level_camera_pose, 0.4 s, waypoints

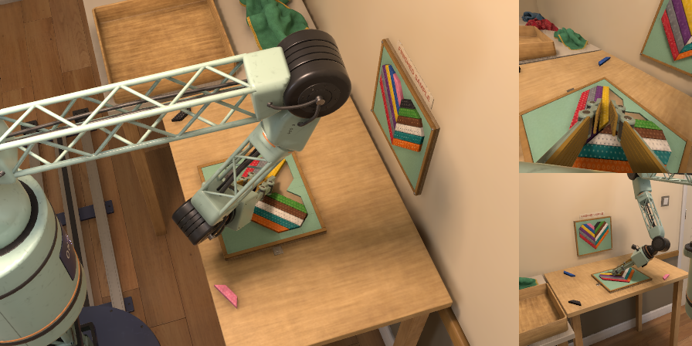R -37 1494 1027, 42 58 70, 86 -1 -51, 19. Camera 2343, -3 82 58, 100 3 0
R491873507542558570586499449019

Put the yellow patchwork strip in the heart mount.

R491873507542558570586499450032
